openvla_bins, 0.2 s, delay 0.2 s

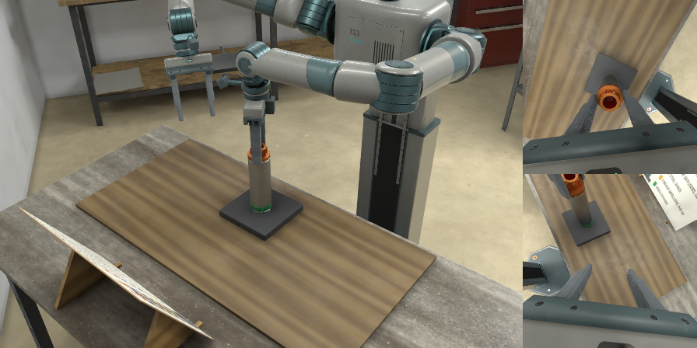R -185 -171 1581, 13 97 23, -97 17 -19, 80. L -6 -57 1444, 4 82 58, 14 -58 80, 58. Base. Camera 1913, -4 -81 -58

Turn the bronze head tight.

128 128 128 128 128 128 158 128 128 128 133 195 176 95 128 128 128
